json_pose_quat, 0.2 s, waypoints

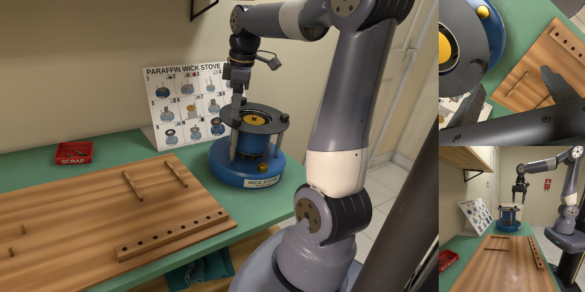R 415 -155 289, 1 0 -100, -59 80 -1, 80. Base. Camera -44 524 650, 51 -69 -51, -77 -64 10
{"arm": {"position": [0.415, -0.155, 0.289], "rotation": [0.003, -0.313, 0.950, -0.003], "gripper": 0.080}, "base": [0.000, 0.000, 0.000]}

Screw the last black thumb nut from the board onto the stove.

{"arm": {"position": [0.389, -0.098, 0.304], "rotation": [0.003, -0.363, 0.932, 0.002]}}
